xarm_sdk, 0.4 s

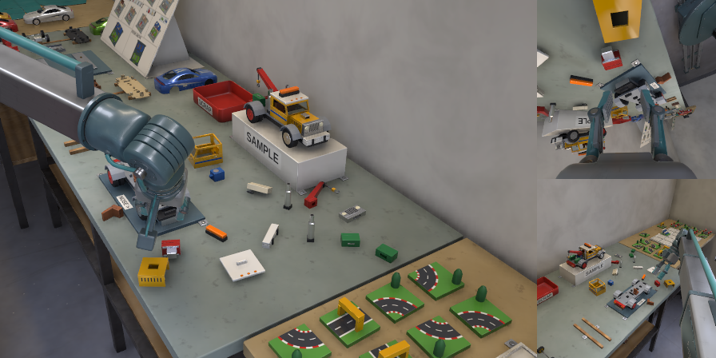R 579 -660 81, 13 57 -81, -88 45 18, 45. Base. Camera 386 -1425 620, 39 76 -53, 89 -45 1
arm.set_servo_cartesian([578.9, -659.7, 81.5, 167.8, 34.2, -123.9])
arm.set_gripper_position(398)
base.move(0.0, 0.0, 0.0)

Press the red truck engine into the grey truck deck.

arm.set_servo_cartesian([575.7, -689.8, 48.2, 180.0, 44.7, -109.7])
base.move(0.0, -0.2, 0.0)
